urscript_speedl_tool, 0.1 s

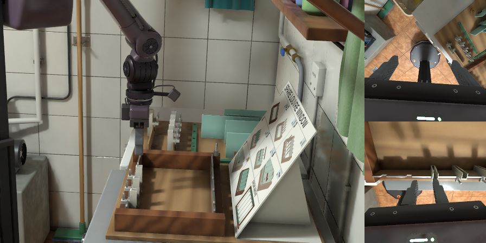R -89 538 1385, 0 100 0, 6 0 -100, 30. L -144 190 2021, 0 100 0, 68 0 -74, 110. Base. Camera 669, 1 32 95, 100 -4 0

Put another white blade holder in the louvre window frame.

speedl(in_tool([0.060, -0.212, -0.022, 0.00, 0.00, -1.53]), a=5) # right
rq_move(185) # right
speedl(in_tool([0.004, 0.001, 0.001, 0.00, 0.00, 0.00]), a=5) # left
rq_move(0) # left
set_base([0.000, 0.000, 0.00])
